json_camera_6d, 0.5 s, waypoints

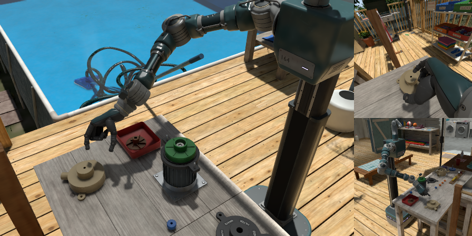R -259 97 1048, -9 99 -12, -99 -7 10, 43, tips 15 7 124, 15 87 125, 6 43 74, -10 40 66, -21 39 60. Base. Camera 856, 0 -79 -62
{"arm": {"position": [-0.259, 0.097, 1.048], "rotation": [-0.095, -0.124, -0.988, -0.992, -0.074, 0.104], "gripper": 0.043, "thumb": [0.015, 0.007, 0.124], "index": [0.015, 0.087, 0.125], "middle": [0.006, 0.043, 0.074], "ring": [-0.010, 0.040, 0.066], "little": [-0.021, 0.039, 0.060]}, "base": [0.000, 0.000, 0.000]}

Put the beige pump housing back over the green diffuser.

{"arm": {"position": [-0.306, 0.135, 1.084], "rotation": [-0.163, -0.139, -0.977, -0.975, -0.131, 0.181], "gripper": 0.043, "thumb": [0.014, 0.007, 0.124], "index": [0.015, 0.087, 0.125], "middle": [0.006, 0.044, 0.074], "ring": [-0.010, 0.040, 0.066], "little": [-0.022, 0.040, 0.059]}, "base": [0.000, 0.000, 0.000]}
